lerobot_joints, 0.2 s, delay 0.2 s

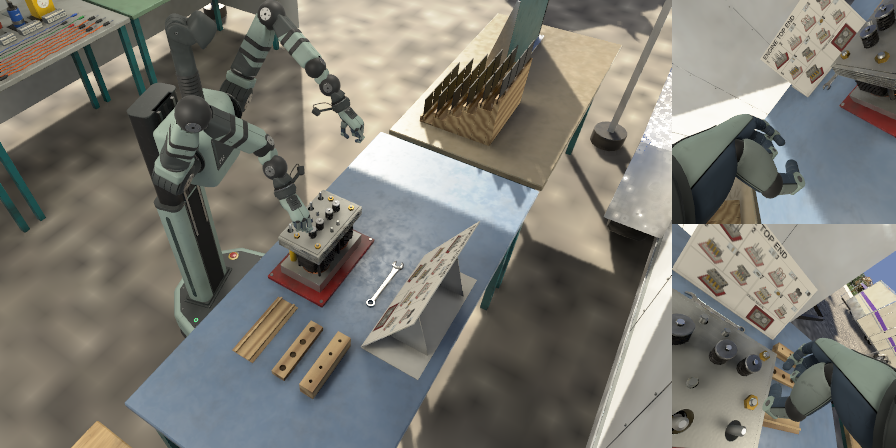R joints 157 7 29 125 47 -7 37, 466 -198 253, 0 0 -100, 82 -58 0, 14, tips 14 21 91, 14 58 92, 5 36 62, -8 34 55. L joints 162 26 14 119 17 -9 -29, 500 205 281, 0 0 -100, -96 29 0, 14, tips 14 -21 90, 14 -59 91, 5 -36 62, -8 -34 56. Torso joints 723. Base. Camera 907 -1174 1428, -22 64 -74, 95 31 -1
{"right_j1.pos": 156.8, "right_j2.pos": 7.3, "right_j3.pos": 28.5, "right_j4.pos": 125.3, "right_j5.pos": 47.2, "right_j6.pos": -7.1, "right_j7.pos": 37.5, "right_grip.pos": 17, "right_thumb_x.pos": 14.1, "right_thumb_y.pos": 20.7, "right_thumb_z.pos": 90.6, "right_index_x.pos": 14.0, "right_index_y.pos": 58.3, "right_index_z.pos": 91.8, "right_middle_x.pos": 5.4, "right_middle_y.pos": 36.4, "right_middle_z.pos": 62.1, "right_ring_x.pos": -8.5, "right_ring_y.pos": 33.9, "right_ring_z.pos": 55.4, "left_j1.pos": 161.6, "left_j2.pos": 26.3, "left_j3.pos": 14.4, "left_j4.pos": 118.9, "left_j5.pos": 17.1, "left_j6.pos": -8.8, "left_j7.pos": -28.7, "left_grip.pos": 17, "left_thumb_x.pos": 13.8, "left_thumb_y.pos": -20.9, "left_thumb_z.pos": 90.0, "left_index_x.pos": 14.2, "left_index_y.pos": -58.5, "left_index_z.pos": 91.2, "left_middle_x.pos": 5.4, "left_middle_y.pos": -36.3, "left_middle_z.pos": 62.2, "left_ring_x.pos": -8.1, "left_ring_y.pos": -33.8, "left_ring_z.pos": 55.6, "t1.pos": 723.0, "forward.pos": 0.0, "left.pos": 0.0, "turn_left.pos": 0.0}

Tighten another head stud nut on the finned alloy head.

{"right_j1.pos": 156.6, "right_j2.pos": 14.6, "right_j3.pos": 24.5, "right_j4.pos": 126.6, "right_j5.pos": 39.4, "right_j6.pos": 1.6, "right_j7.pos": 17.9, "right_grip.pos": 18, "right_thumb_x.pos": 14.2, "right_thumb_y.pos": 20.6, "right_thumb_z.pos": 90.6, "right_index_x.pos": 13.9, "right_index_y.pos": 58.2, "right_index_z.pos": 91.8, "right_middle_x.pos": 5.4, "right_middle_y.pos": 36.6, "right_middle_z.pos": 61.3, "right_ring_x.pos": -8.5, "right_ring_y.pos": 33.9, "right_ring_z.pos": 55.5, "left_j1.pos": 161.6, "left_j2.pos": 26.3, "left_j3.pos": 14.5, "left_j4.pos": 118.8, "left_j5.pos": 17.1, "left_j6.pos": -8.8, "left_j7.pos": -28.7, "left_grip.pos": 17, "left_thumb_x.pos": 13.7, "left_thumb_y.pos": -20.9, "left_thumb_z.pos": 90.0, "left_index_x.pos": 14.0, "left_index_y.pos": -57.7, "left_index_z.pos": 91.6, "left_middle_x.pos": 5.4, "left_middle_y.pos": -36.3, "left_middle_z.pos": 62.3, "left_ring_x.pos": -8.1, "left_ring_y.pos": -33.8, "left_ring_z.pos": 55.7, "t1.pos": 723.0, "forward.pos": 0.0, "left.pos": 0.1, "turn_left.pos": 0.0}
